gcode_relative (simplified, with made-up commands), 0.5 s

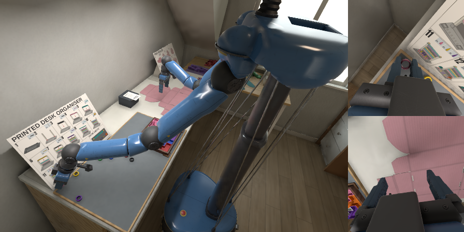R 551 -351 139, 0 0 -100, 0 -100 0, 94. L 620 561 60, 35 21 -91, 50 -87 0, 24. Base. Camera 51 830 869, 24 -75 -61, -91 -39 12

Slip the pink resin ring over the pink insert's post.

T2 G91 G1 X-23.4 Y-93.4 Z23.5 A0.0 B0.0 C0.0 S0.2
